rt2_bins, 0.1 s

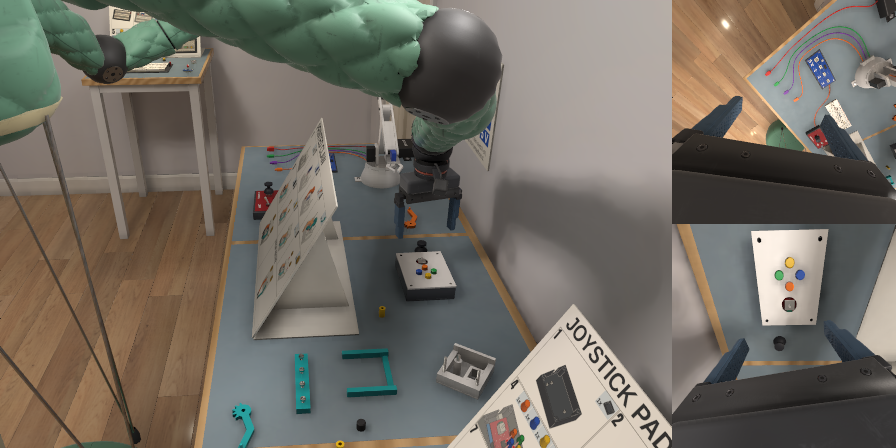R 716 -432 896, 0 0 -100, -89 46 0, 106. L 905 236 1119, 2 1 -100, 0 -100 -1, 110. Base. Camera -167 -1056 1503, 62 62 -49, 71 -70 0

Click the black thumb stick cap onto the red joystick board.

0 139 137 124 127 128 140 10 128 128 128 128 128 128 0 128 128 128
